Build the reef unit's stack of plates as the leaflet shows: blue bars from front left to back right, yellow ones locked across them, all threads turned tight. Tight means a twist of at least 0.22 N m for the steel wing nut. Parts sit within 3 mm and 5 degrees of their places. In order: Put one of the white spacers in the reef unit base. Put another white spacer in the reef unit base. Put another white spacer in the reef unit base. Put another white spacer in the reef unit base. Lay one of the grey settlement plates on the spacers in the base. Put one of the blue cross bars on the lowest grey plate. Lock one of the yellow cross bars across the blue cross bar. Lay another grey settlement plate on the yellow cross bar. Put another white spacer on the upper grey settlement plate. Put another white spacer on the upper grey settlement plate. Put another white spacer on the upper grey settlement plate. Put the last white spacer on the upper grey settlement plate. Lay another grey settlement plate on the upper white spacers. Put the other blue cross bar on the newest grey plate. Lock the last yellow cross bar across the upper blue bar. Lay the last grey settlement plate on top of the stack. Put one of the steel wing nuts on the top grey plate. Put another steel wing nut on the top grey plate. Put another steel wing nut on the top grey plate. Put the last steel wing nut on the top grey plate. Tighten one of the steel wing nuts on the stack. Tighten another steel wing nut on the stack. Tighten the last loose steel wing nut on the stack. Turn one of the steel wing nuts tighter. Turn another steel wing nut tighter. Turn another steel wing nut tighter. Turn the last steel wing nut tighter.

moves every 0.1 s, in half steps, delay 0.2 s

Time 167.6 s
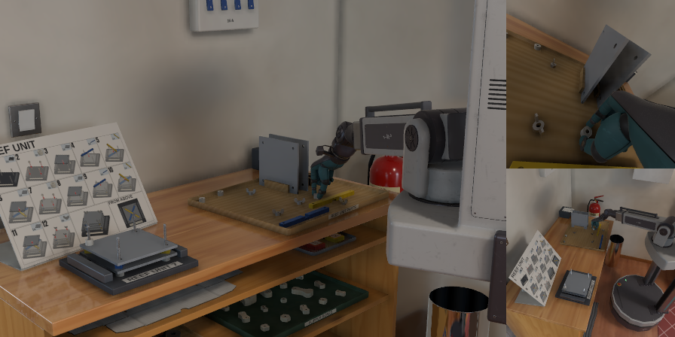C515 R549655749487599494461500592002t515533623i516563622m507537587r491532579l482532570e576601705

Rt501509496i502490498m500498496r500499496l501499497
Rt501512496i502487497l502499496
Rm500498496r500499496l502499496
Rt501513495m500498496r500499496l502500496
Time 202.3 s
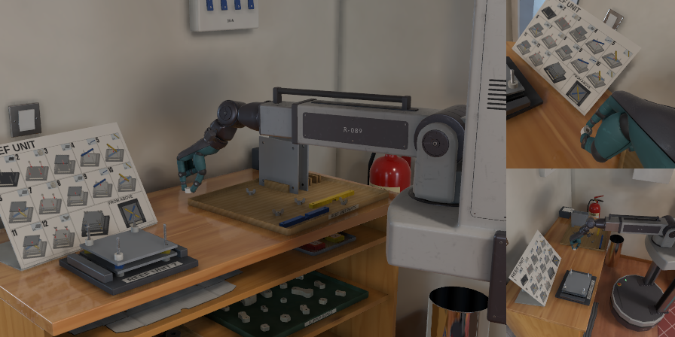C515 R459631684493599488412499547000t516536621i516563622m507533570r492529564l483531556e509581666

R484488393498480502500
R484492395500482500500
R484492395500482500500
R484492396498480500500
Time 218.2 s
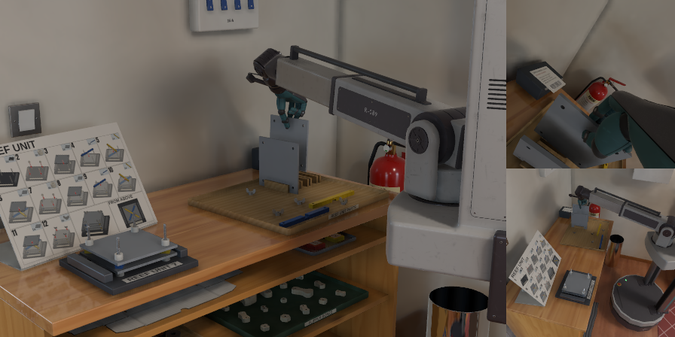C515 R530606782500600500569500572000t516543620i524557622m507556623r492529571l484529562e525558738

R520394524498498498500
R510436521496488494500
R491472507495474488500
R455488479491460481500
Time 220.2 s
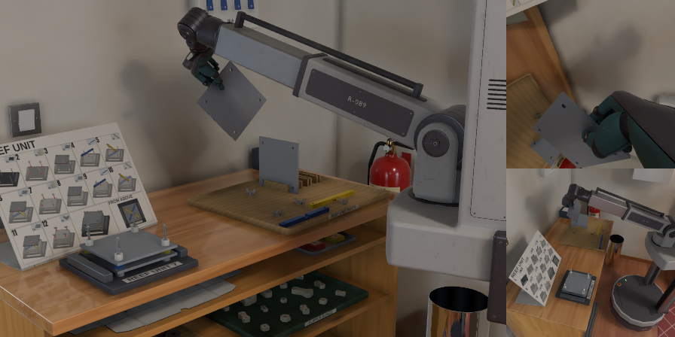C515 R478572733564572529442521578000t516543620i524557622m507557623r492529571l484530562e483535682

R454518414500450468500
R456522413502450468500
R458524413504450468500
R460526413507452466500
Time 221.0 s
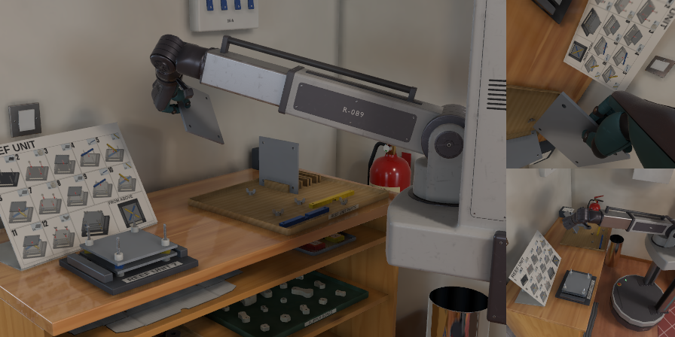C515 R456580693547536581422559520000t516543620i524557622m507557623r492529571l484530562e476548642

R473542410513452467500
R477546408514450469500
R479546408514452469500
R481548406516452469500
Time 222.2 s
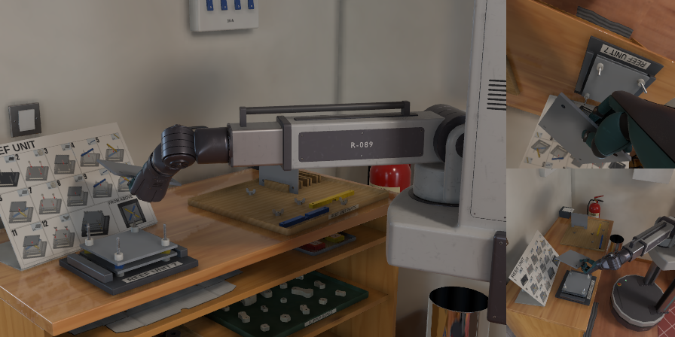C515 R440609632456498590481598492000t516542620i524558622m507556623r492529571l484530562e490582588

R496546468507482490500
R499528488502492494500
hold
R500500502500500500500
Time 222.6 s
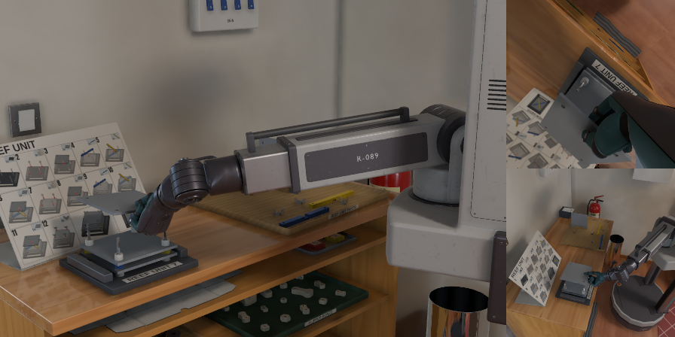C515 R438623614432496574497600503000t516542620i524558622m507556623r492529571l484530562e494593580

hold
R500500504
R500510504502500494500
R500522504505500486500
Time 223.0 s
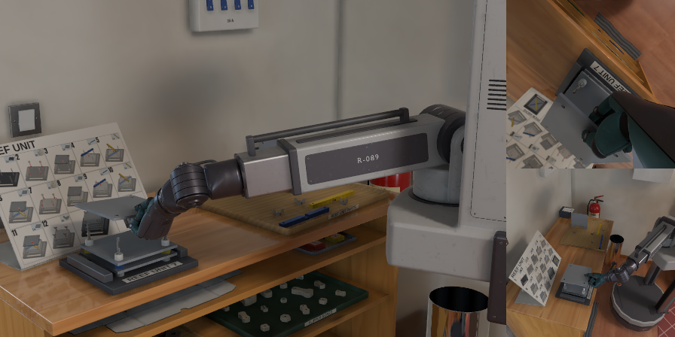C515 R438624614432497573498600503000t516542621i524558622m507556623r492529571l484530562e494594579

R500526504505502488500
R500524504502502494500
R500514502
R500504502500500498500
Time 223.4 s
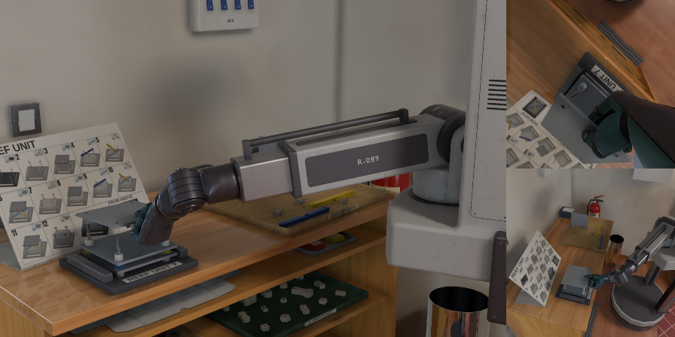C515 R438628614432499573505600506000t516542621i524558622m507556623r492529571l484530562e492596579

hold
hold
hold
hold
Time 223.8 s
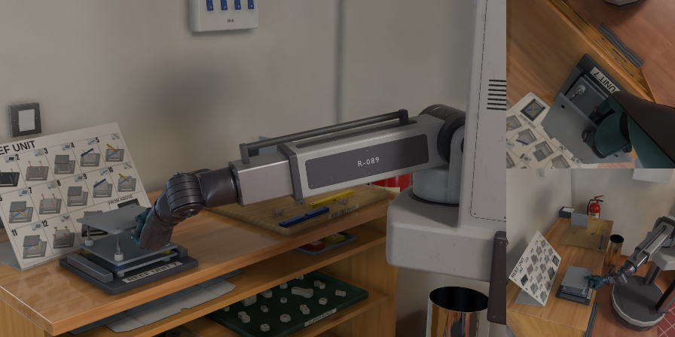C515 R438630614432500573507600506000t516542621i524558622m507556623r492529571l484530562e492598579

R500498504
hold
hold
R500500504
hold
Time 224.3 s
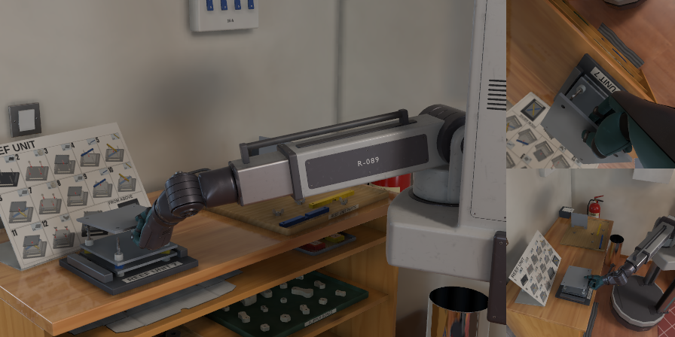C515 R438630614432501573507600506000t516542621i524558622m507556623r492529571l484530562e492597579

hold
R500500502
R500502500502502500500
R500504500
R498506502
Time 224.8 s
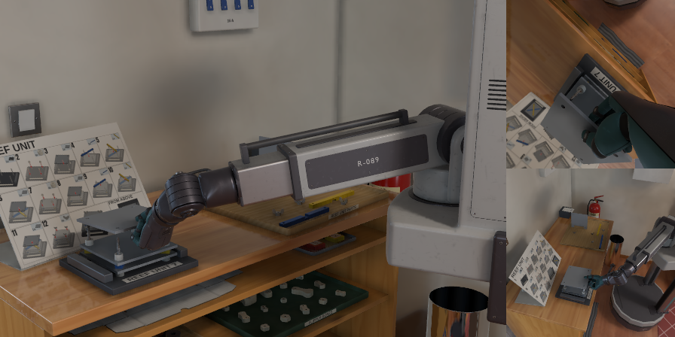C515 R438630614432501573507600506000t516542621i524558622m507556623r492529571l484530562e492598579

R500508502
R500510502
R500518502
R500524504
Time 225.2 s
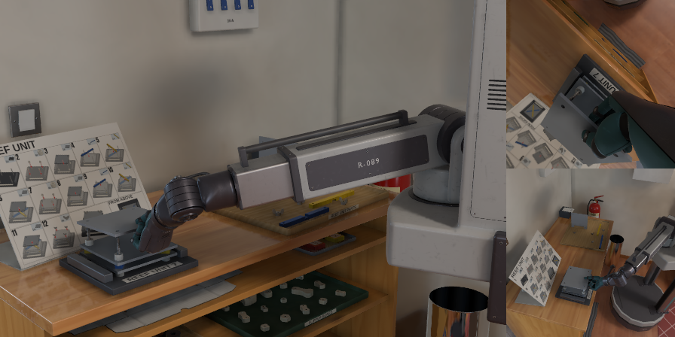C515 R438632614433500574508599507000t516542621i524558622m507556623r492529571l484530562e491599578

R500518502
hold
hold
hold
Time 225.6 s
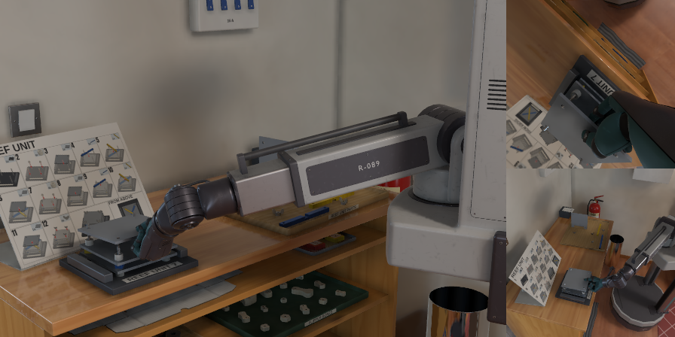C515 R438636614433500574507599507000t516542621i524558622m507556623r492529571l484530562e491603578

R502492498488500501500t503522489i498489497m498487494r500500499l500500501
R506488494478502502500t500499500i500501500m500499500r500501500l500501500
R511494493476502496500m501500500r500500499l501500500
R511502489477500490500i500501500m501500499r500500499l501500500
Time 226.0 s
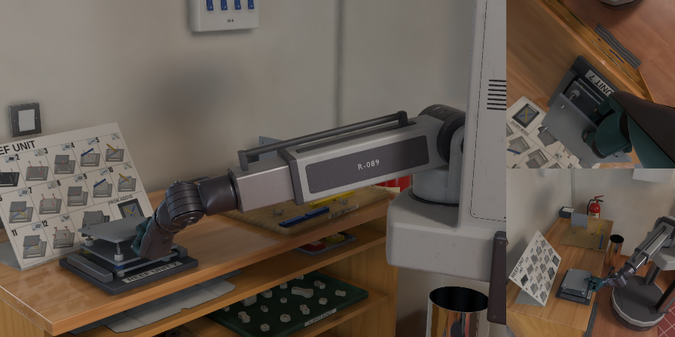C515 R438635614433503574507600503000t516542621i524558622m507556623r492529571l484529562e491601579

R509506493477500484500t500500499i500501500m500500499
R504508500479500482500i500501500m500500499l500500501
R500506502479500480500t500495499i500505500m500504499r499500500
R500506502477500480500t500491501i500509500m499507499r500501503l499500503
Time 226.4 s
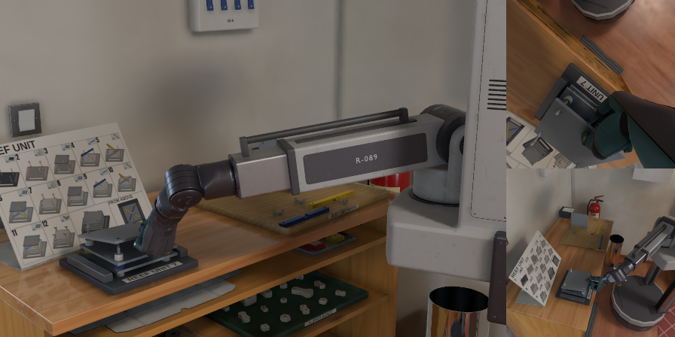C515 R440636612435522572515597484005t516540621i524560622m507559623r492529571l484530561e491595582

R500506500477500480500t499491501i500508500m499507499l499502506
R500506500479500480500i500506500m498505499r500501503l499502506
R504506496483500485500r500501503l500501503
R511504491487500489500i499501500l500501502
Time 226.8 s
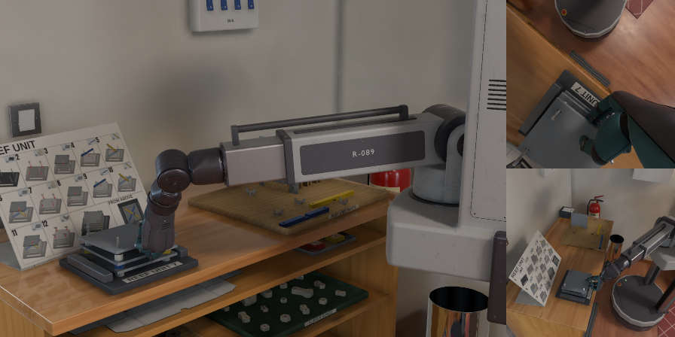C515 R441639611439543567529590468022t516532621i524569623m507568623r492530574l483530565e486590587

R515498485490500493500t500500501i500499500m500498500r500501502l500501502
R517488483i500498500m500497500l500501502
R517464483i500497500m501496500l500501502
R515438485i500497500l500501502
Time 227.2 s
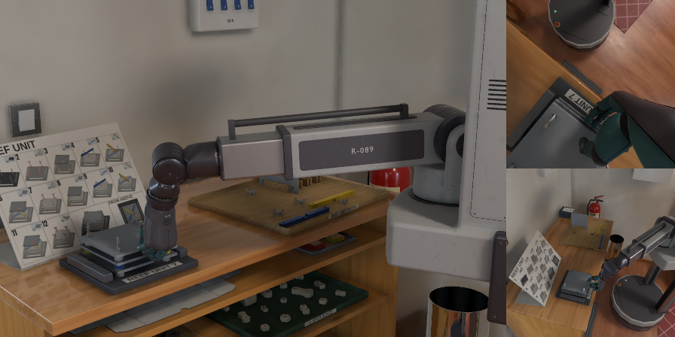C515 R443639608443553563536585461024t515530622i524570623m506568622r492531577l482532568e484587589

R513422489i500497501m500498501
R513420491i500497501
R509436493
R504456496
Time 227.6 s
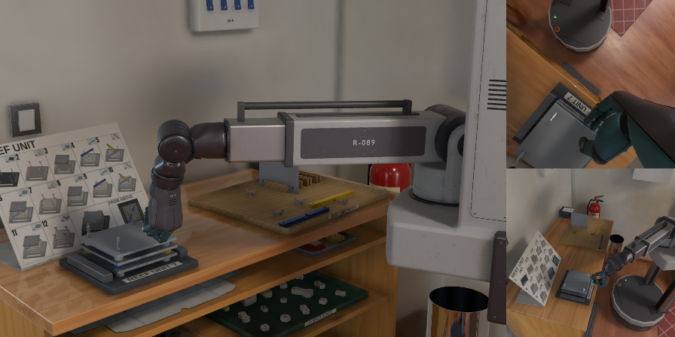C515 R447625604443553562536585460021t515530622i524567623m506565623r492531578l482532570e487577586

R502478500
hold
hold
hold
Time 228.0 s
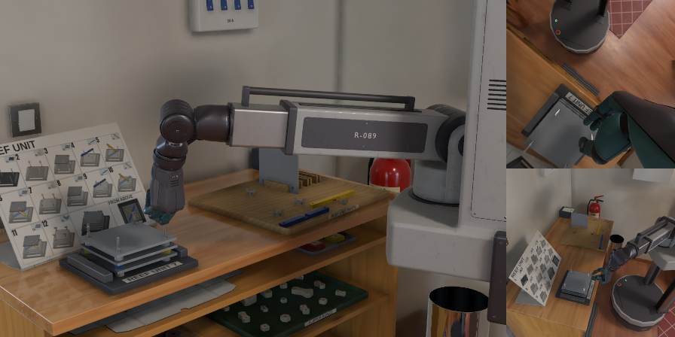C515 R448617603443553563536585461020t515530622i524565623m506565623r492531578l482532570e489569585

hold
B499503500
B497510500
B494521500
B491531500
R498500496 B489539500
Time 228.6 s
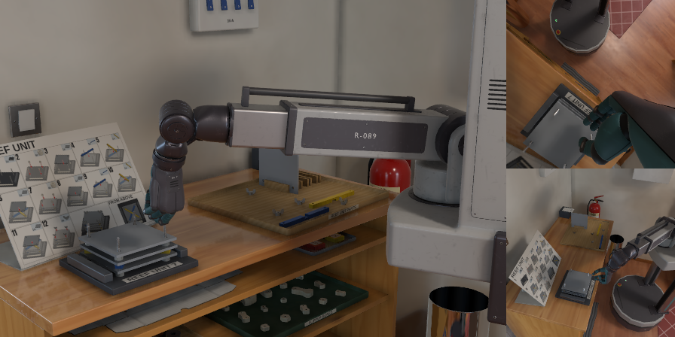C515 R448617602443553563536585461020t515530622i524565623m506565623r492531578l482532570e488569583

B487543500
B485546499
B486544500
B489537501
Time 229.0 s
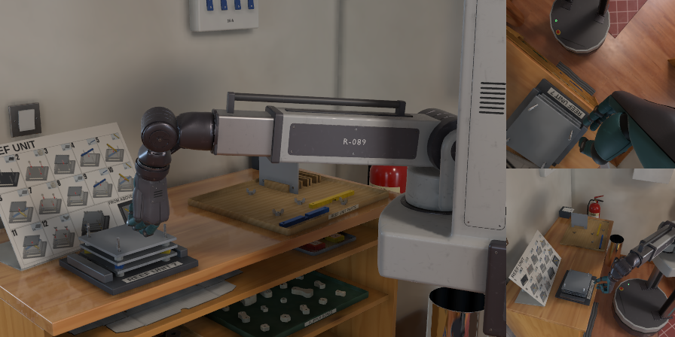C515 R442619589443554562536584460020t515530622i524565623m506565623r492531578l482532570e486568566

B492529501
B496520500
B499509500
hold
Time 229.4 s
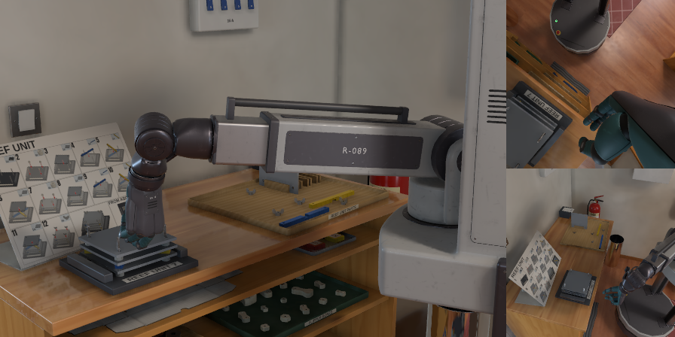C515 R441617567443553563536585461020t515530622i524565623m506565623r492531578l482532570e487567548

hold
hold
hold
R504502520496510502500t500498500i500502500m500502500
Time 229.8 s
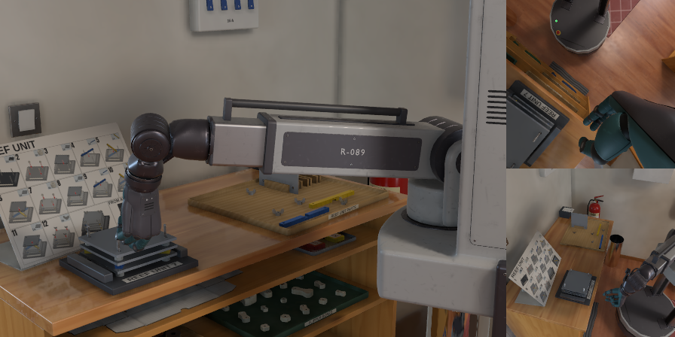C515 R441617566443553563536585461020t515530622i524565623m506565623r492531578l482532570e486567546

R508502549492520505500i500502500
R512504579487530507500
R515506599485540509500
R518506612483546511500
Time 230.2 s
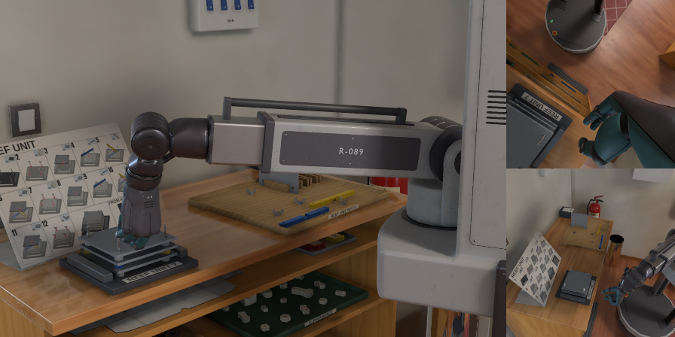C515 R441618569446554564533584457021t515530622i524566623m506566623r492531578l482532570e486567550

R523506616481550513500
R529508619481552513500
R533508619481552513500
R539508617481552515500
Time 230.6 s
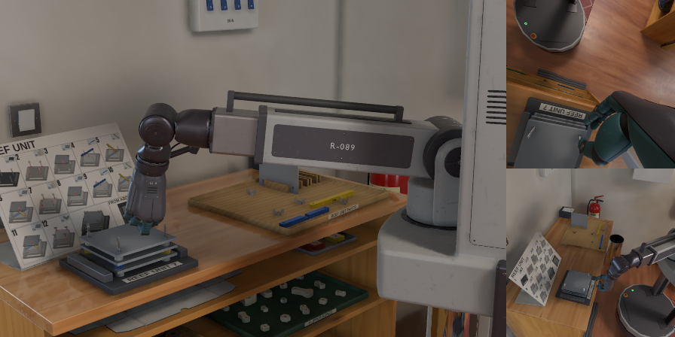C515 R445619591463559572511579440023t515528622i524567623m506567623r492531578l482532570e487567571

R544508616483552515500
R550510614483554515500
R554512612483556515500
R560514609483556515500
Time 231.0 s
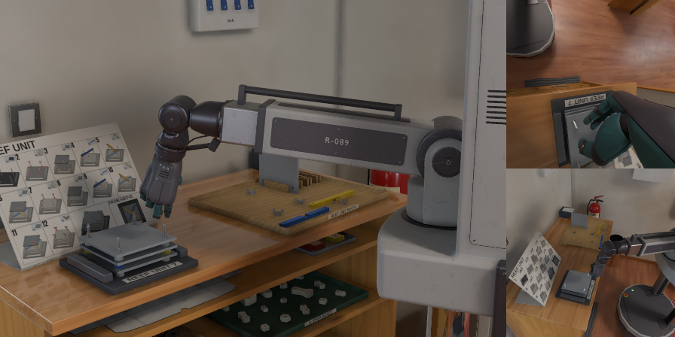C515 R453621618486568572476569431023t515528622i524567623m506567623r492531578l482532570e493567595

R562514605483554517500
R568516605483556517500
R573518602483556517500
R579520598485556517500
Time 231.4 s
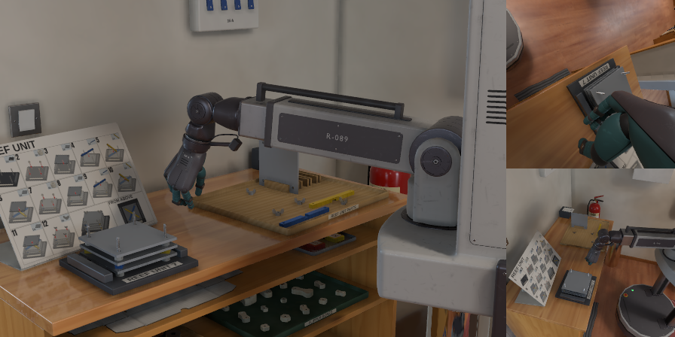C515 R467625645509578562437552442023t515528622i524567623m506567623r492531578l482532570e504569617

R583520596485558519500
R585520593485558519500
R590522589487558519500
R592524583487558519500
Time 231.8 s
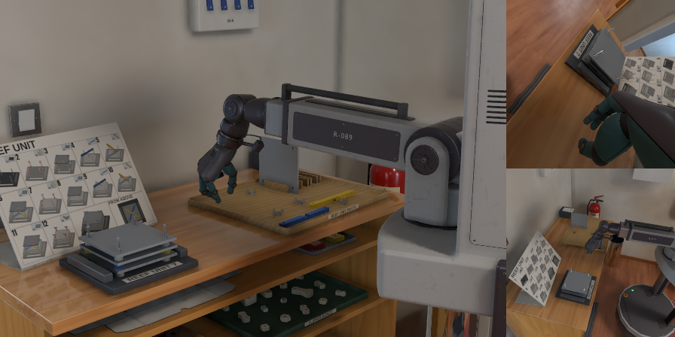C515 R485629666520588544411535470023t515528622i524567623m506567623r492531578l482532570e520573636

R596526579486558521500
R601526576486556521500
R605524572488556521500
R607526568488556521500
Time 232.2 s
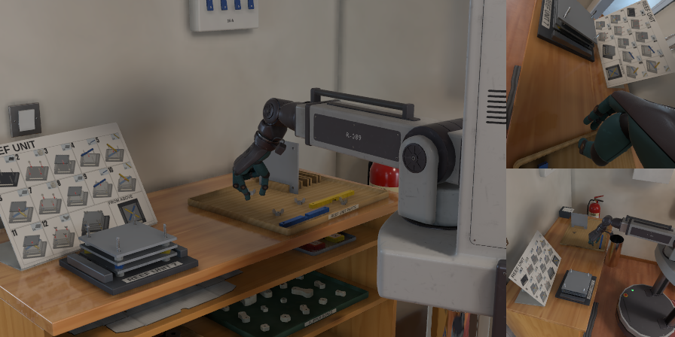C515 R505635684521595523402519510023t515528622i524567623m506567623r492531578l482532570e540579650

R608526564488556521500
R600530556491552519500
R587534545493544518500
R562538531495530512500
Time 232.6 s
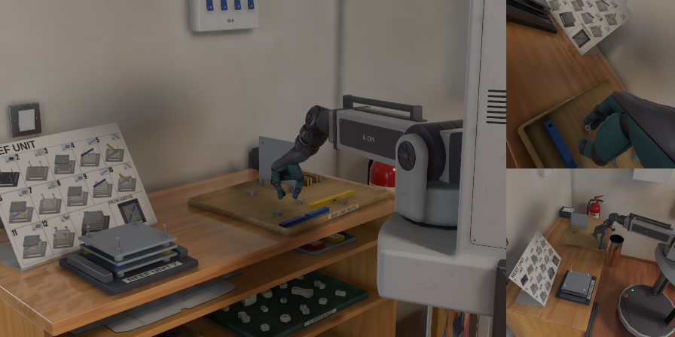C515 R528640699510599506413506549023t515528622i524567623m506567623r492531578l482532570e561585660

R535534517498516506500
R514522505
R506508500500502498500
R502502498
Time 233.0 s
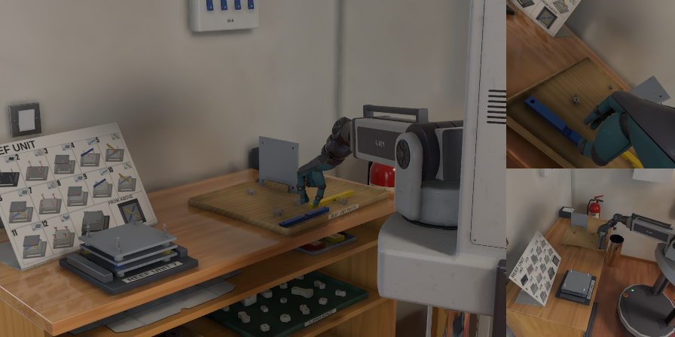C515 R541647706500600500427500569023t515528622i524567623m506567623r492531578l482532570e573592663

hold
hold
hold
R504502498
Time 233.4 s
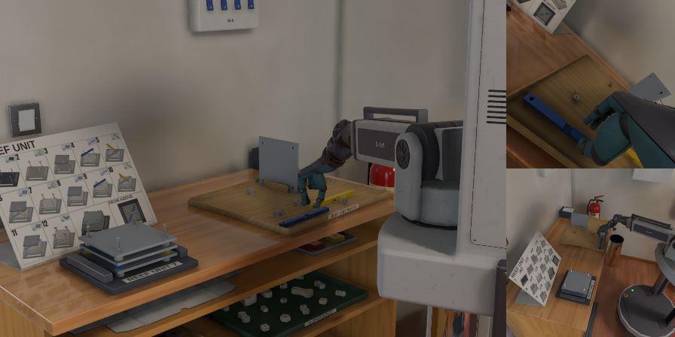C515 R541648706501600500428501570023t515528622i524567623m506567623r492531578l482532570e573593663

R504502496
R504502496
hold
hold
R502516502
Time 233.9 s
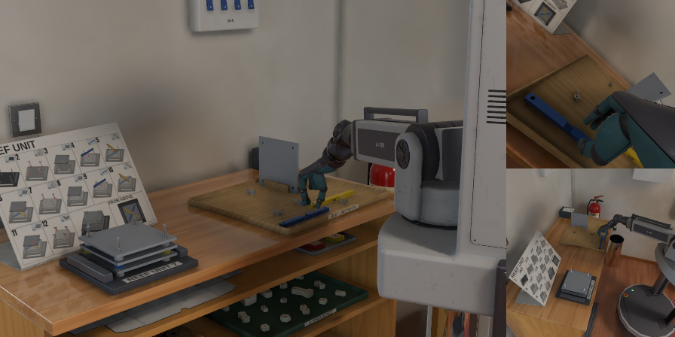C515 R542648705501600500428501569023t515528622i524567623m506567623r492531578l482532570e573593663

R500530504500500502500
R500532502
R502528500
R502516500
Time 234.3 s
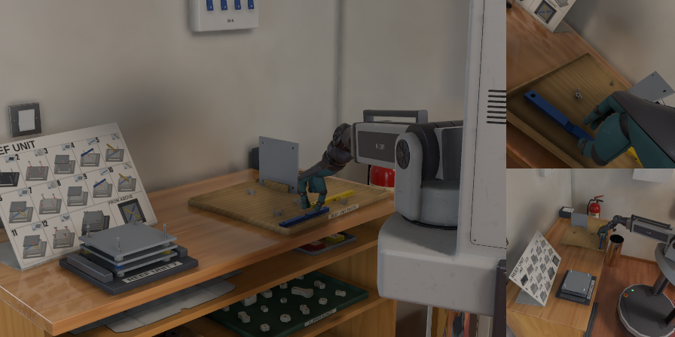C515 R542651706501600500428501569023t515528622i524567623m506567623r492531578l482532570e573595663

hold
hold
Rt500503500i500495500m500497500
R504502498t500506500i500492499m500494500
hold
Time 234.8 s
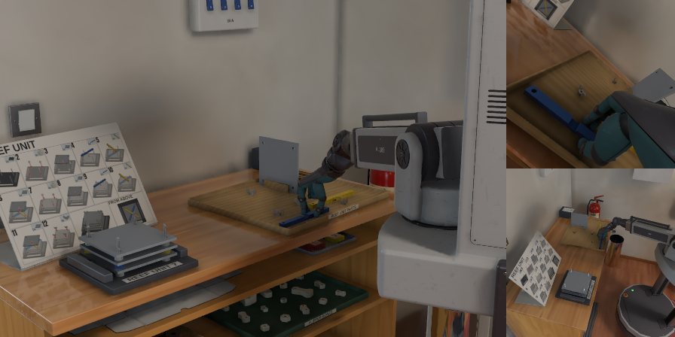C515 R541655706500600500428500569023t515528622i524567623m506567623r492531578l482532570e573598664

Rt500506500i500494499m500494500
R502502500t500500499i499500500m500494499
Rt500505498i499498500m500497499
Rt501514495i499494499m500494497r500499496l501499498
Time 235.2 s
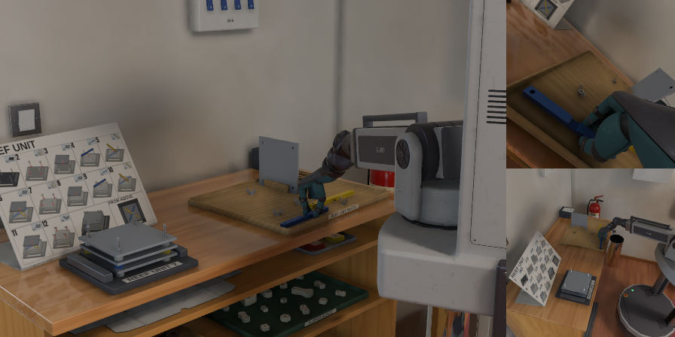C515 R541655706500600500428500569014t515532623i524561622m506562623r492531578l482532570e573598664

Rt503523491i499489497m500491495l501499496
Rt503524490i498489497m500490495r500499496
Rt503524490i498489497m499489495r500499496l502499496
R502502498r500499496l501500496
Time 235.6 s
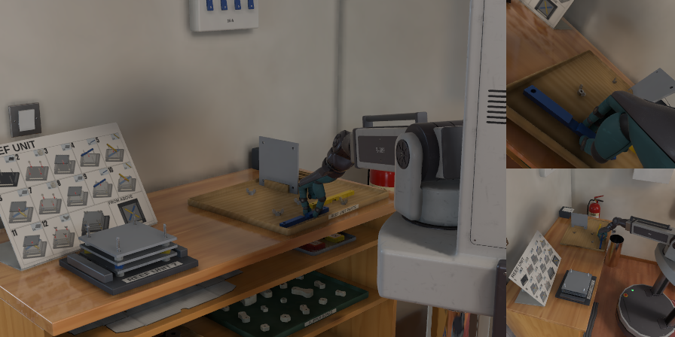C515 R541655706500600500428500569011t515533622i524559622m506560623r492531576l482532568e573599664

Rr500499496l501500496
Rr500499496l501499496
Rr500499496l501500496
Rr500499496
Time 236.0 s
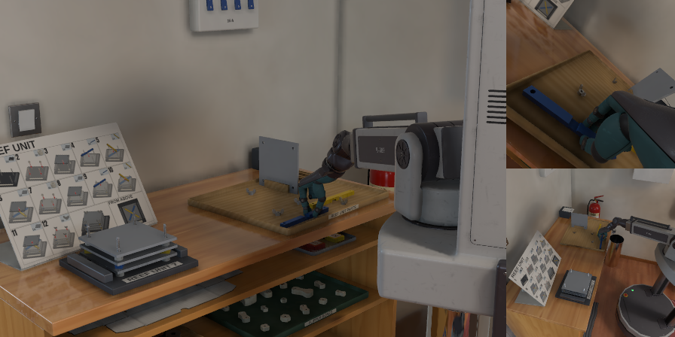C515 R541655706500600500428500569011t515534622i524559622m506559623r492529572l483531563e573599664

Rr500500496l501499503
Rl501499503
hold
Rl501500503
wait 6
R502480500
R498454498
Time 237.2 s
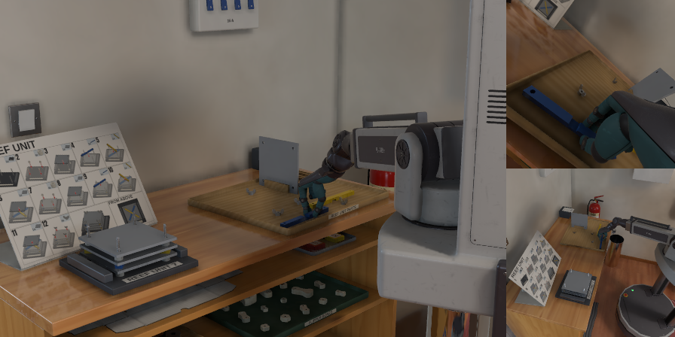C515 R541655706500600500428500569011t515534622i524559622m506559623r492529568l484530561e573599664

R487428491500498500500
R473414486500496500500
R450422476500492500500
R426438466500488502500
